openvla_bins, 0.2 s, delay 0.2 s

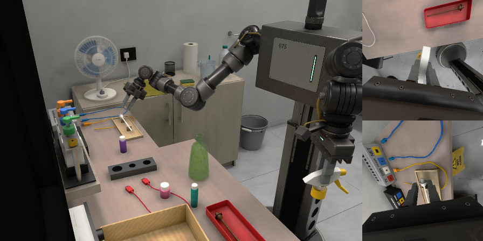R -287 -72 1636, -52 84 15, 74 35 58, 25. L 348 136 772, 0 89 45, -4 -45 89, 17. Base. Camera 752, 0 -89 -45

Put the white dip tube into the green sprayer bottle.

121 140 130 128 128 128 57 128 128 128 128 128 128 28 128 128 128
